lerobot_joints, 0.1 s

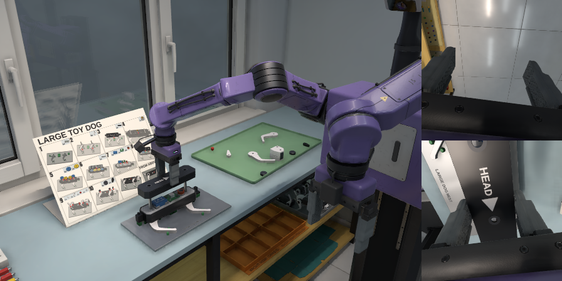R joints 119 -13 -54 90 79 -76 134, 504 -462 858, 0 0 -100, 13 -99 0, 57. L joints 161 1 16 97 15 -77 39, 492 151 1017, 0 0 -100, 0 100 0, 94. Torso joints 658. Base. Camera 1026 476 1461, -54 -73 -41, -80 60 -1
{"right_j1.pos": 118.9, "right_j2.pos": -12.7, "right_j3.pos": -53.6, "right_j4.pos": 89.8, "right_j5.pos": 79.5, "right_j6.pos": -76.0, "right_j7.pos": 133.7, "right_grip.pos": 61, "left_j1.pos": 161.4, "left_j2.pos": 1.0, "left_j3.pos": 15.9, "left_j4.pos": 97.3, "left_j5.pos": 15.1, "left_j6.pos": -76.9, "left_j7.pos": 39.2, "left_grip.pos": 100, "t1.pos": 658.4, "forward.pos": 0.0, "left.pos": 0.0, "turn_left.pos": 0.0}

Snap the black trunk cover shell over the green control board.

{"right_j1.pos": 118.4, "right_j2.pos": -12.5, "right_j3.pos": -53.3, "right_j4.pos": 89.3, "right_j5.pos": 79.5, "right_j6.pos": -75.6, "right_j7.pos": 133.7, "right_grip.pos": 50, "left_j1.pos": 161.4, "left_j2.pos": 1.0, "left_j3.pos": 15.9, "left_j4.pos": 97.3, "left_j5.pos": 15.1, "left_j6.pos": -76.9, "left_j7.pos": 39.2, "left_grip.pos": 100, "t1.pos": 658.5, "forward.pos": 0.0, "left.pos": 0.1, "turn_left.pos": 0.0}
